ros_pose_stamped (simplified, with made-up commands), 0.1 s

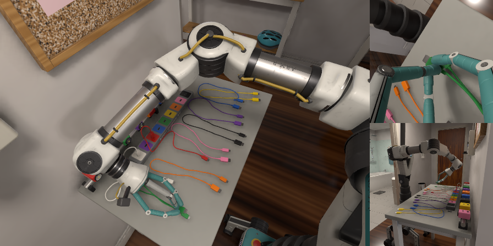R 397 71 64, -73 -7 -68, 68 6 -73, 8, tips 0 10 195, 10 1 199, -11 1 198. Base. Camera 277 201 681, 32 -53 -79, -88 -47 -4
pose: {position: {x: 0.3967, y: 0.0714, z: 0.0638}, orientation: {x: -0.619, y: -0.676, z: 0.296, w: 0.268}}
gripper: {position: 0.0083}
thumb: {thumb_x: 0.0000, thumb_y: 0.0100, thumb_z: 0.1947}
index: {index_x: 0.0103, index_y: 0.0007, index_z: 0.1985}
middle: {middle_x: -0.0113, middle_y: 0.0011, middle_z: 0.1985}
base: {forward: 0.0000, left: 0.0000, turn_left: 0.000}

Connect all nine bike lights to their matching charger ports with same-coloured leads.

pose: {position: {x: 0.3973, y: 0.1042, z: 0.0463}, orientation: {x: -0.672, y: -0.623, z: 0.274, w: 0.293}}
gripper: {position: 0.0000}
thumb: {thumb_x: 0.0000, thumb_y: 0.0102, thumb_z: 0.1946}
index: {index_x: -0.0044, index_y: -0.0022, index_z: 0.1933}
middle: {middle_x: 0.0034, middle_y: -0.0019, middle_z: 0.1933}
base: {forward: 0.0000, left: -0.0001, turn_left: 0.000}
